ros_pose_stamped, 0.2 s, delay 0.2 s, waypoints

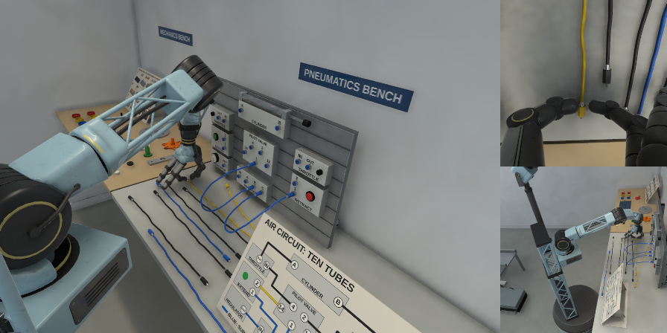R 862 129 22, -3 3 -100, -81 58 4, 15, tips 0 -20 158, 30 125 157, 0 18 160, -30 125 157. Base. Camera -202 -471 769, 84 25 -49, 31 -95 5
pose: {position: {x: 0.8624, y: 0.1289, z: 0.0220}, orientation: {x: 0.458, y: -0.889, z: -0.020, w: 0.009}}
gripper: {position: 0.0148}
thumb: {thumb_x: 0.0000, thumb_y: -0.0200, thumb_z: 0.1578}
index: {index_x: 0.0303, index_y: 0.1252, index_z: 0.1566}
middle: {middle_x: 0.0000, middle_y: 0.0181, middle_z: 0.1597}
ring: {ring_x: -0.0303, ring_y: 0.1246, ring_z: 0.1569}
base: {forward: 0.0000, left: 0.0000, turn_left: 0.000}

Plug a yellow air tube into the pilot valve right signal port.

pose: {position: {x: 0.8613, y: 0.1268, z: 0.0028}, orientation: {x: 0.455, y: -0.890, z: -0.020, w: 0.008}}
gripper: {position: 0.0158}
thumb: {thumb_x: 0.0000, thumb_y: -0.0204, thumb_z: 0.1575}
index: {index_x: 0.0303, index_y: 0.1252, index_z: 0.1568}
middle: {middle_x: 0.0000, middle_y: 0.0183, middle_z: 0.1595}
ring: {ring_x: -0.0303, ring_y: 0.1248, ring_z: 0.1567}
base: {forward: 0.0003, left: 0.0000, turn_left: -0.001}
